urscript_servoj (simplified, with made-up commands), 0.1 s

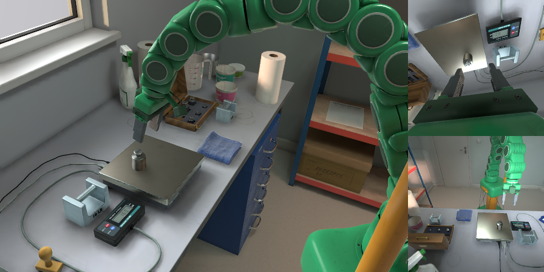R joints -76 9 10 20 -23 20 20, 352 605 238, 13 20 -97, -81 58 1, 58. Camera -461 562 783, 82 -11 -57, -10 -99 6
servoj([-1.3255, 0.1578, 0.1811, 0.3487, -0.4093, 0.3424, 0.3441])
rq_move(98)

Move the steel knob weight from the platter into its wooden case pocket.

servoj([-1.3018, 0.1773, 0.2137, 0.3465, -0.4478, 0.3132, 0.2032])
